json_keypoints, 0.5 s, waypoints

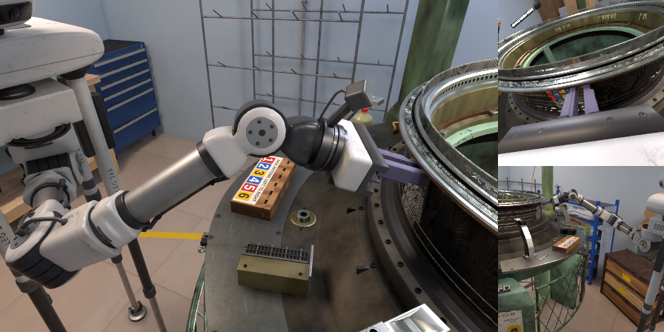R 945 280 1321, 70 63 -33, 67 -74 -1, 11. Base. Camera 1046 -135 1575, -60 59 -53, 72 70 -4
{"arm": {"points": [860.3, 204.2, 1360.3, 934.1, 291.8, 1321.3, 955.1, 268.4, 1321.1]}, "base": [0.0, 0.0, 0.000]}

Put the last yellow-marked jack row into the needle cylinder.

{"arm": {"points": [866.4, 209.2, 1353.9, 942.4, 291.5, 1309.8, 956.0, 276.3, 1309.7]}, "base": [-0.1, 0.2, 0.000]}
